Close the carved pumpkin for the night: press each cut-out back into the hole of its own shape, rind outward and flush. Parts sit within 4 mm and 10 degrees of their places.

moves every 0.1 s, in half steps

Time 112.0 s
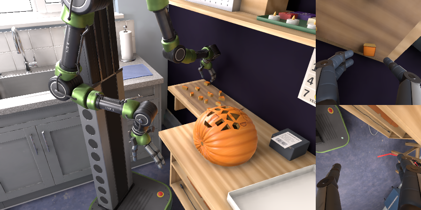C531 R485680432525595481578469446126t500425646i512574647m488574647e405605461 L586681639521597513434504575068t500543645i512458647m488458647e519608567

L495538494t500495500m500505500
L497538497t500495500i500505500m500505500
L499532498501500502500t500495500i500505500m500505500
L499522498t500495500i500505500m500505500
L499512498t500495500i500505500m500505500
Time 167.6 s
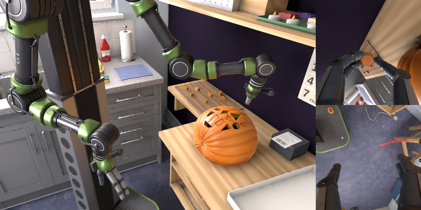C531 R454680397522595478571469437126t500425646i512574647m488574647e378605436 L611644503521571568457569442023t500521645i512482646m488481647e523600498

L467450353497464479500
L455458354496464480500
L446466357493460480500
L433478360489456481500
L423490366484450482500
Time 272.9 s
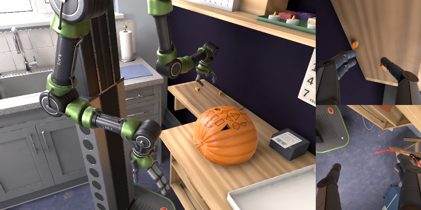C531 R488680401524595480577469444126t500425646i512574647m488574647e409605432 L577669598534592519406535499057t500538645i512464647m488464647e512612528

L482522596486498530500
L473522576482494531500
L464520554480490532500
L461516538480488532500
L463514521484488527500
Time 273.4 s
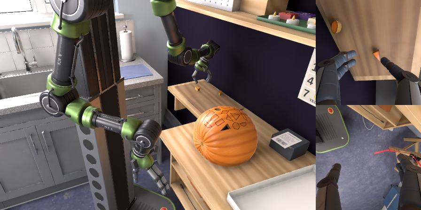C531 R488680401524595480577469444126t500425646i512574647m488574647e409605432 L570674615511599506401511492057t500538645i512464647m488464647e526604548

L468512512485490523500
L480518504
L490522501
L496520498500498503500
L499512498
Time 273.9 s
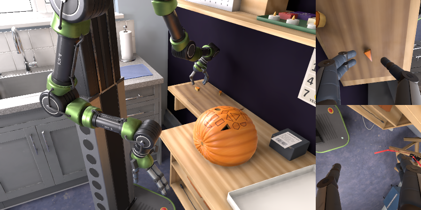C531 R488680401524595480577469444126t500425646i512574647m488574647e409605432 L566679616500600500401500487057t500538645i512464647m488464647e531599555

hold
hold
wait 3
L496498498
hold
hold
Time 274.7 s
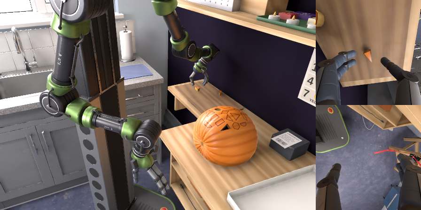C531 R488680401524595480577469444126t500425646i512574647m488574647e409605432 L566680616500600500401500486057t500538645i512464647m488464647e531599555

hold
L494510500t500496500i500504500m500504500
L493524501t500495500i500505500m500505500
L493536501t500495500i500505500m500505500
L496538501t500495500i500505500m500505500
L497530500t500495500i500505500m500505500
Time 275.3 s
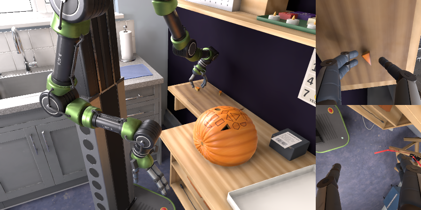C531 R488680401524595480577469444126t500425646i512574647m488574647e409605432 L565685617500600500401500486046t500532645i512469647m488469647e532598557

L499522498t500495500i500505500m500505500
L499512498t500495500i500505500m500506500
Lt500495500i500505500m500506500
L499500498t500495500i500505500m500505500
Lt500495500i500505500m500506500
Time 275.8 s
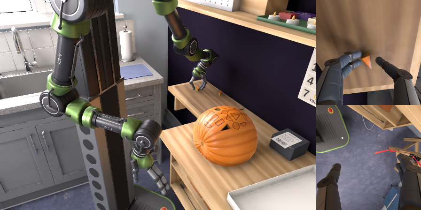C531 R488680401524595480577469444126t500425646i512574647m488574647e409605432 L565688617500600500401500486031t500525645i512476647m488477647e533596558

Lt500495500i500505500m500506500
Lt500495500i500505500m500506500
Lt500495500i500505500m500506500
Lt500495500i500505500m500506500
Lt500495500i500505500m500506500
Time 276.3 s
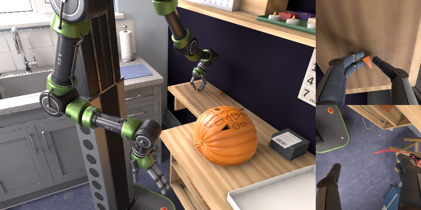C531 R488680401524595480577469444126t500425646i512574647m488574647e409605432 L565688617500600500401500486016t500517645i512483647m488485647e533596558

Lt500495500i500505500m500506500
Lt500499500i500505500m500503500
L497494500t500501500i500506500m500501499
L497488500i500506500
L497472500i500507499
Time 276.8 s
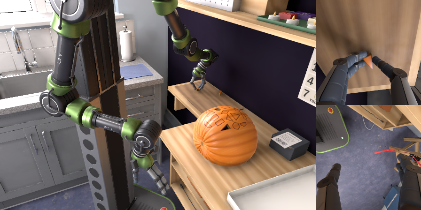C531 R488680401524595480577469444126t500425646i512574647m488574647e409605432 L565688617500600500401500486012t500517646i512489648m488488647e533597558

L499458498t500498499i500503499m500501500
L499454498t500494498i500504498m500504499
L497460497t500491497i500505497m500506498
L499474498t500490496i500507496m500508497
Lt500494498i500505498m500505498
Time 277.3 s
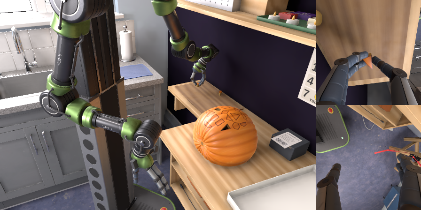C531 R488680401524595480577469444126t500425646i512574647m488574647e409605432 L565680617500600500401500486008t500515645i512491647m488489647e530599555

hold
Lm500506498
hold
L499498496500500497500
L508502485503496495500
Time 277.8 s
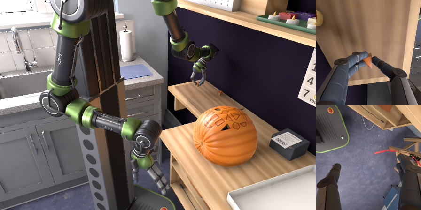C531 R488680401524595480577469444126t500425646i512574647m488574647e409605432 L565680616500600500401501486008t500515645i512491647m488489647e530600555

L521506469507492489500
L538508446514484483500
L549508424517480477500
L561502399521474472500
L568492379520470468500
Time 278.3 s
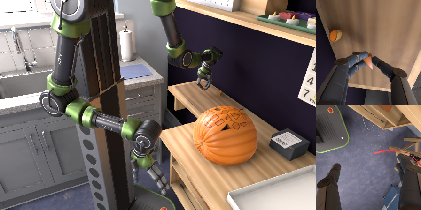C531 R488680401524595480577469444126t500425646i512574647m488574647e409605432 L576681602514598513405517473008t500515645i512491647m488489647e525606542

L571480364520468468500t500493498m500507497
L570470360518468469500t500493497i500506497
L564460356517468470500t500492497i500507497m500508497
L559454356514468473500
L553448355509468474500i500506498
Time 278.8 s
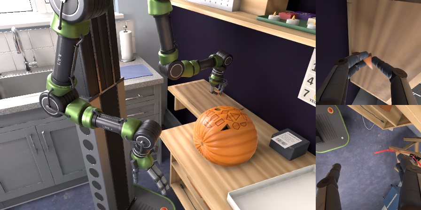C531 R488680401524595480577469444126t500425646i512574647m488574647e409605432 L591673571529590532421542456008t500515645i512492646m488489646e513613523

L549442356508470475500
L543436356505468475500
L539432357503468476500
L534426358502466477500
L531424361502466477500
